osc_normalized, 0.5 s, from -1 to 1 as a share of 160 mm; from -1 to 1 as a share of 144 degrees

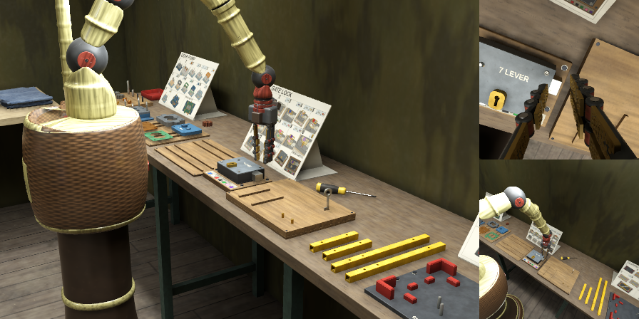R 597 -46 105, -1 -1 -100, 62 -78 0, 33. Base. Camera -19 -1983 801, 25 91 -33, 96 -27 -1

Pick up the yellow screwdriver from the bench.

[0.195, -0.496, 0.080, -0.022, 0.010, 0.351, 0.21, 0.000, 0.000, 0.000]
